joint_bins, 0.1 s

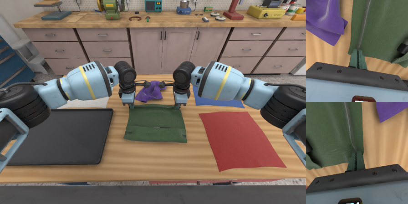R joints 100 24 -87 80 79 -86 -33, 556 -123 881, 1 0 -100, 100 0 1, 3. L joints 99 22 -87 78 79 -86 -34, 559 108 880, 1 0 -100, -100 1 -1, 2. Torso joints 447. Base. Head 0 49. Camera 169 0 1358, 66 0 -75, 0 -100 0

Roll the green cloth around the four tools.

130 130 129 133 128 126 131 0 130 131 129 136 127 127 133 0 128 128 128 128 128 128
